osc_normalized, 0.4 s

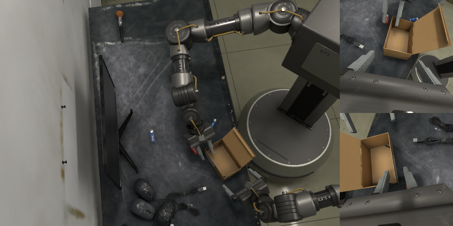R 565 -222 44, 24 60 -76, 93 -37 0, 36. L 585 -63 63, -28 -71 -64, -93 37 0, 110. Camera 959 -65 1445, -30 -25 -92, -60 80 -3

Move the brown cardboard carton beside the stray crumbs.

[-0.014, -0.036, 0.115, 0.000, 0.000, 0.000, 0.34, -0.030, -0.071, -0.085, 0.000, 0.000, 0.000, -1.00]
